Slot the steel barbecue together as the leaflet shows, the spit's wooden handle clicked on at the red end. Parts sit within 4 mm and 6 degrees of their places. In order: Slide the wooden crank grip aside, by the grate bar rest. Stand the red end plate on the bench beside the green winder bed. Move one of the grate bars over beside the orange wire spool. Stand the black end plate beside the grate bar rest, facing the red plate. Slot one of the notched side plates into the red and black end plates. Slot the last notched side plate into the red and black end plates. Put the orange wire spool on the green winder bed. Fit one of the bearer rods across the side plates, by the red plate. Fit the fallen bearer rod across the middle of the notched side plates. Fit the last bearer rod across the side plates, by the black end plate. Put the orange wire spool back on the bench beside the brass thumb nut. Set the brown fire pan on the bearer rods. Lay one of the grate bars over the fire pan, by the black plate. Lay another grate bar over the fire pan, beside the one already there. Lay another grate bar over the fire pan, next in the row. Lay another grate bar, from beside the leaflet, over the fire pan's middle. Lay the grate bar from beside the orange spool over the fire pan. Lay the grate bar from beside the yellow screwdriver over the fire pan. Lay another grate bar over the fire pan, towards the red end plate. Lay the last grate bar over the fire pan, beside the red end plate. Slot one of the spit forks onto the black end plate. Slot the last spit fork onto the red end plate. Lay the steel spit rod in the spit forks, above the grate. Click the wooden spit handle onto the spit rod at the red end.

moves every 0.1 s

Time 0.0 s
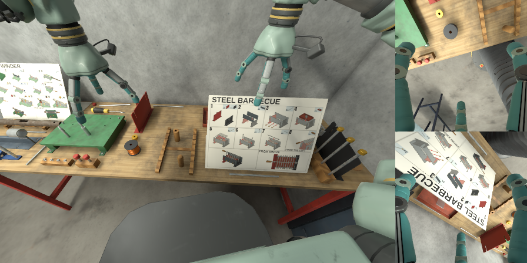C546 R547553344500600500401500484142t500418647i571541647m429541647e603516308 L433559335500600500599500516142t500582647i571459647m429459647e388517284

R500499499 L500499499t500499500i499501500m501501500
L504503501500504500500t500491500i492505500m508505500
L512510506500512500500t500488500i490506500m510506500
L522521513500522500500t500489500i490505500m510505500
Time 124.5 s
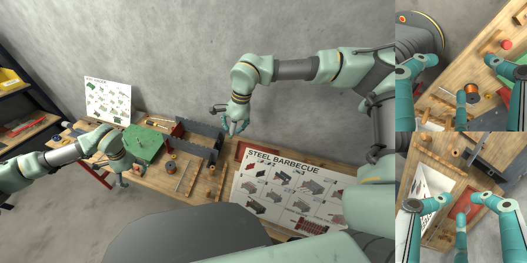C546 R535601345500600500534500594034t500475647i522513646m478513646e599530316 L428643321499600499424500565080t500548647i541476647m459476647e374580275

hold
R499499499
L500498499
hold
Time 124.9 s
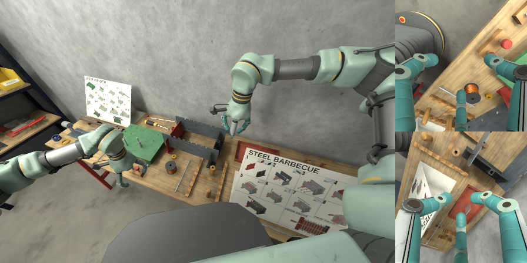C546 R536601345500600500534500594034t500475647i522513646m478513646e599530316 L428643320500600499424500565080t500548647i541476647m459476647e375580275

hold
L500498499
R501499499
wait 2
B500501497
B500504486
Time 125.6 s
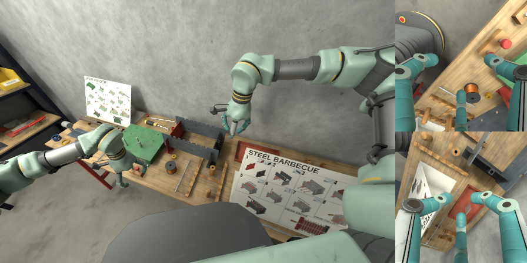C546 R536601345500600500534500594034t500475647i522513646m478513646e599530316 L428643321500600499424500565080t500548647i541476647m459476647e375580275

R500499498 B499509471
B499514455
B498518443
B499521433
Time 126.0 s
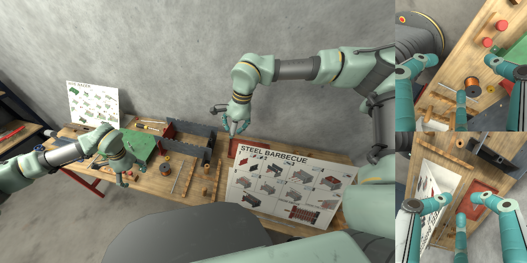C546 R536601344500600500534500594034t500475647i522513646m478513646e599530316 L428643320499600499424500565080t500548647i541476647m459476647e374580275

B498524426
B499525422
B499524422
B499523426
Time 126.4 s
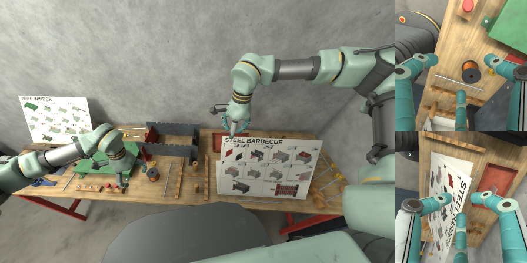C546 R536601345500600500534500594034t500475647i522513646m478513646e599530317 L428643321500600499424500565080t500548647i541476647m459476647e375580276

B499521434
B499517444
B499513457
B499508472
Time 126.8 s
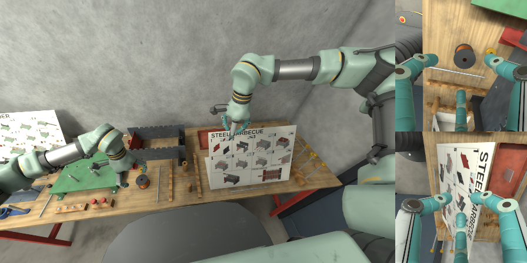C546 R536601345501600500534500594034t500475647i522513646m478513646e600530316 L428643321500600499424500565080t500548647i541476647m459476647e375580275

B499504487
hold
hold
R501499499
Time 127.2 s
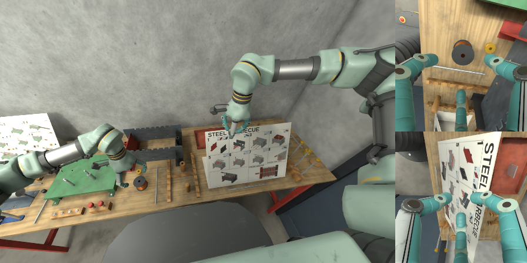C546 R536601345500600500534500594034t500475647i522513646m478513646e599530316 L428643321500600499424500565080t500548647i541476647m459476647e375580275

hold
hold
hold
L501509500
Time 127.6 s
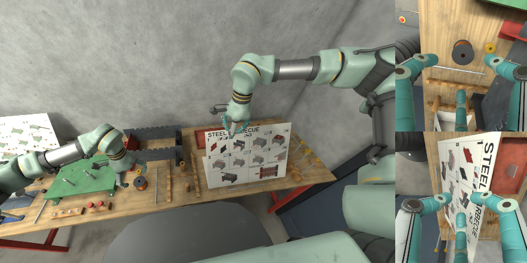C546 R536601345500600500534500594034t500475647i522513646m478513646e599530316 L428643321500600499424500565080t500548647i541476647m459476647e375580275

L501521501500501500500
L502536502501501500500
L501544502501501500500
L501546501
